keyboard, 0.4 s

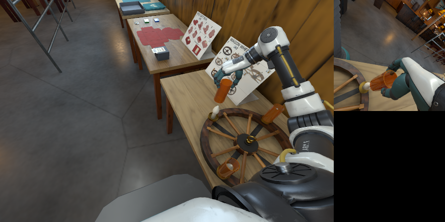R 270 421 488, 0 100 0, -99 0 13, 47, tips 15 13 124, 24 75 125, 6 75 125, -10 43 56, -22 42 51. Base. Camera 1503, 0 78 62, 100 0 0

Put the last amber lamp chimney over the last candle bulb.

> d4 f18 s12 x15
